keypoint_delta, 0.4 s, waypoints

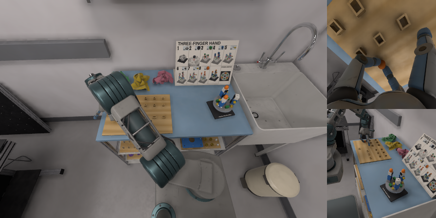R -307 703 420, 0 100 0, 20 0 -98, 14, tips 0 -16 156, 116 0 145, 0 17 156, -115 0 146. Base. Head -2 57. Camera 732, 0 83 55, 100 0 0

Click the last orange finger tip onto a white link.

R516477503504500487498500514t500517491i489500507m500473483r511500507 B500500500 E499499
